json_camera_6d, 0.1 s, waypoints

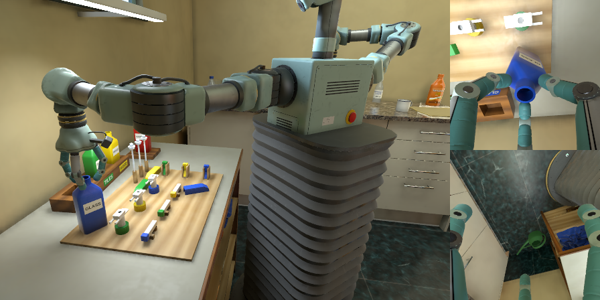R 488 -294 1290, -2 93 36, -86 17 -48, 142, tips 0 -82 147, 71 41 147, -71 41 147. L -372 78 699, -2 93 37, 26 36 -90, 42, tips 0 29 147, 25 -14 147, -25 -15 147. Base. Camera 494, 2 -93 -36
{"right": {"position": [0.488, -0.294, 1.290], "rotation": [0.509, 0.321, -0.799, -0.861, 0.167, -0.481], "gripper": 0.142, "thumb": [0.000, -0.082, 0.147], "index": [0.071, 0.041, 0.147], "middle": [-0.071, 0.041, 0.147]}, "left": {"position": [-0.372, 0.078, 0.699], "rotation": [0.965, -0.080, 0.248, 0.260, 0.359, -0.896], "gripper": 0.042, "thumb": [0.000, 0.029, 0.147], "index": [0.025, -0.014, 0.147], "middle": [-0.025, -0.015, 0.147]}, "base": [0.000, 0.000, 0.000]}

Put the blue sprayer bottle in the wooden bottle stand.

{"right": {"position": [0.488, -0.294, 1.289], "rotation": [0.509, 0.322, -0.798, -0.861, 0.166, -0.481], "gripper": 0.142, "thumb": [0.000, -0.082, 0.147], "index": [0.071, 0.041, 0.147], "middle": [-0.071, 0.041, 0.147]}, "left": {"position": [-0.372, 0.078, 0.699], "rotation": [0.964, -0.080, 0.253, 0.265, 0.355, -0.896], "gripper": 0.035, "thumb": [0.000, 0.024, 0.147], "index": [0.020, -0.011, 0.147], "middle": [-0.021, -0.012, 0.147]}, "base": [0.000, 0.000, 0.000]}
